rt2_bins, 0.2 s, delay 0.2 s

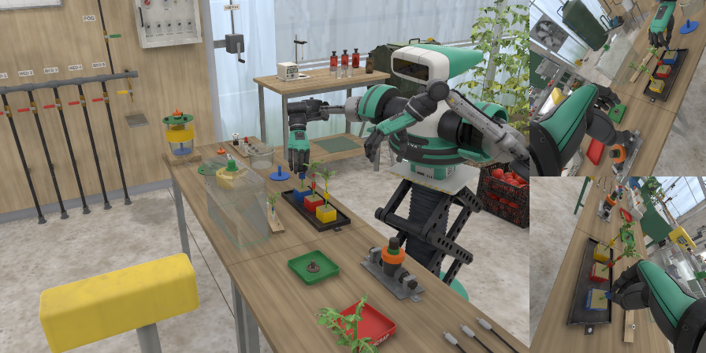R 473 -220 122, 7 0 -100, 59 80 4, 0, tips 15 40 124, 21 52 125, 4 52 123, -12 71 122, -27 72 109. L 496 141 279, 7 -1 -100, -64 76 -5, 58, tips 15 -10 125, 21 -83 126, 4 -83 126, -12 -84 122, -28 -85 109. Base. Camera 1436 803 743, -56 -72 -42, -78 63 -5

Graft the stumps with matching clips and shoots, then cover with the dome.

0 127 128 124 128 128 128 255 128 128 128 128 128 128 128 128 128 128 128 128 128 128 128 128 128 128 128 128 128 102 128 128 128 128 128 128 128 128 128 128 128 128 128 128 128 128 128 128
